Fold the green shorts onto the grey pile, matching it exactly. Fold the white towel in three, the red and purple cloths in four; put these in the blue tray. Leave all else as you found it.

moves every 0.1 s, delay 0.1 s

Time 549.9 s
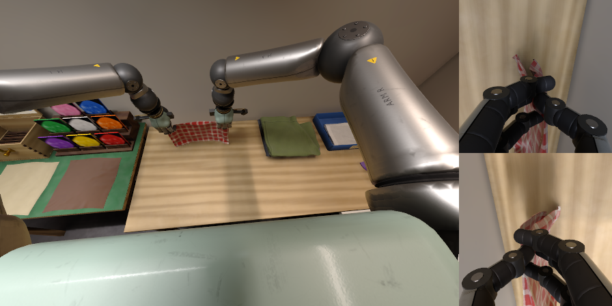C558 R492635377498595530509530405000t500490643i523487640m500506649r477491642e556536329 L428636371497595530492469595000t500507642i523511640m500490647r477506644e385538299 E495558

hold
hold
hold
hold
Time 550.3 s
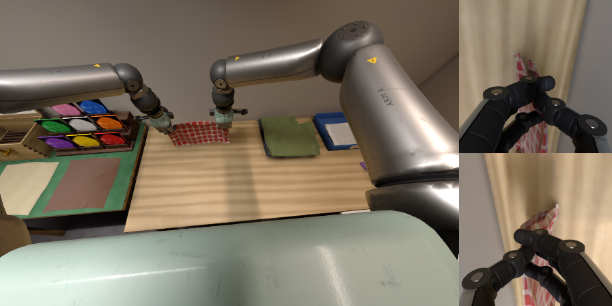C558 R492635377498595530509530405000t500490643i523487640m500506649r477491642e556536329 L428636371497595530492469595000t500507642i523511640m500490647r477506644e385538299 E495558

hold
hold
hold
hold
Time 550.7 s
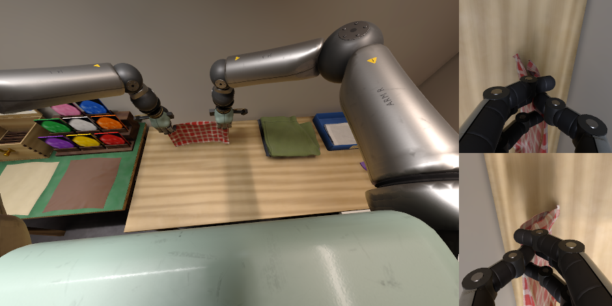C558 R492635377498595530509530405000t500490643i523487640m500506649r477491642e556536329 L428636371497595530492469595000t500507642i523511640m500490647r477506644e385538299 E495558

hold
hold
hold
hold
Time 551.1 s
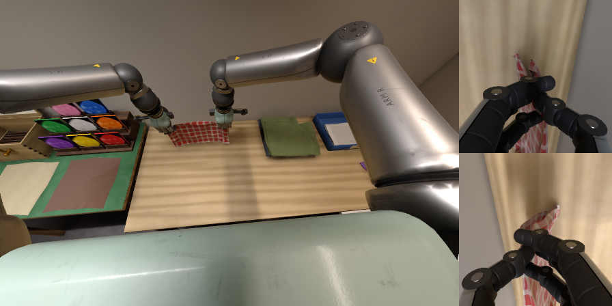C558 R492635377498595530509530405000t500490643i523487640m500506649r477491642e556536329 L428636371497595530492469595000t500507642i523511640m500490647r477506644e385538299 E495558

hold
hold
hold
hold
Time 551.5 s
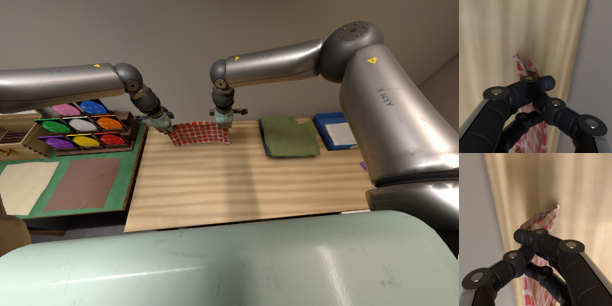C558 R492635377498595530509530405000t500490643i523487640m500506649r477491642e556536329 L428636371497595530492469595000t500507642i523511640m500490647r477506644e385538299 E495558

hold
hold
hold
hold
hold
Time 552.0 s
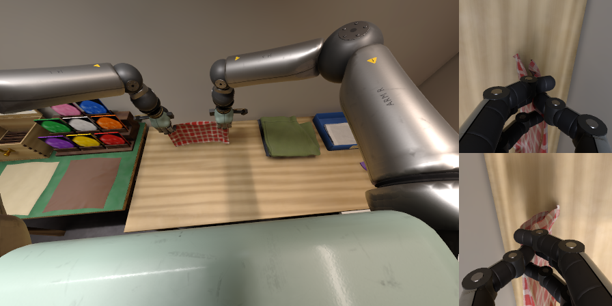C558 R492635377498595530509530405000t500490643i523487640m500506649r477491642e556536329 L428636371497595530492469595000t500507642i523511640m500490647r477506644e385538299 E495558

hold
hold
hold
R502504494 L501504494e502500502
R503509490 L502508489
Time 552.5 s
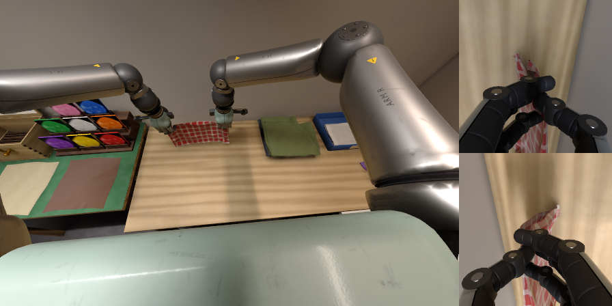C558 R492635377498595530508530405000t500490643i523487640m500506649r477491642e557536330 L428636371497595530491469595000t500507642i523511640m500490647r477506644e385538299 E495558

R503511487499501500500 L502510487499500500500
R503511486 L502510486
R503509483499500500500 L502509483499500500500
R503508480498500500500 L502507480499500500500
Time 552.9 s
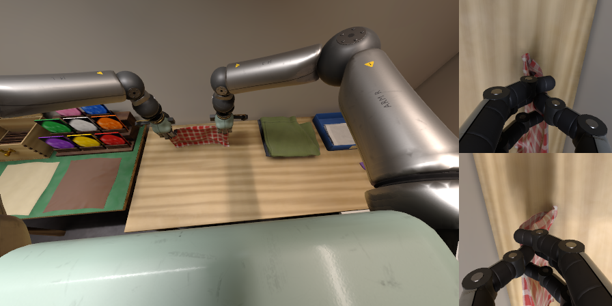C558 R493640372498596529508530405000t500490643i523487640m500506649r477491642e558539330 L429641366497596529492470595000t500507642i523511640m500490647r477506644e383540298 E495558

R503507478 L502506477499500500500
R503507478499500500500 L503506477498500500500
R503507478498500500500 L502507478498500500500
R503507478 L502507478498500500500
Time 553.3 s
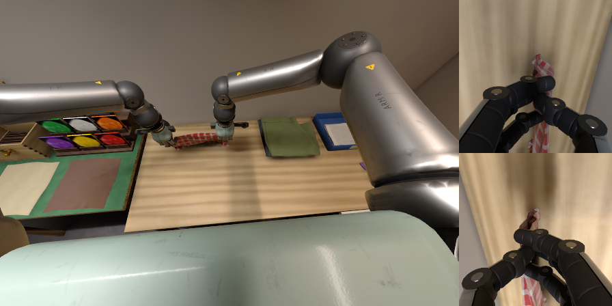C558 R494643363498596527508528404000t500490643i523487640m500506649r477491642e559541330 L430644357497596527492472596000t500507642i523511640m500490647r477506643e380542296 E495558

R503509480498500500500 L502509479
R502511481e500504500 L502511481499500500500
R502512482 L502512482e498505498
R503512482499501500500 L502512482499500500500e499504499
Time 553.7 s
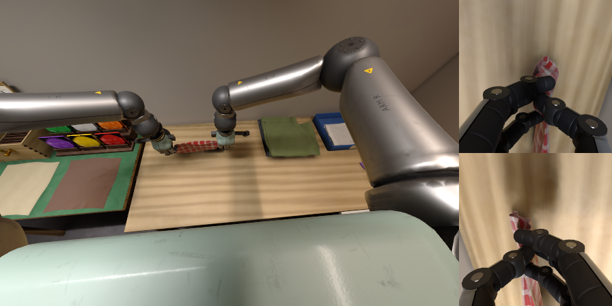C558 R494648354498597525508525404000t500490643i523487640m500506649r477491642e560542330 L431648349497597526492474596000t500507642i523511640m500490647r477506643e378543294 E495558

R503512482 L502511482498500500500
R503512482499500500500 L502512482
R503513482499500500500 L502512482
R502513482498500500500 L502512482499500500500
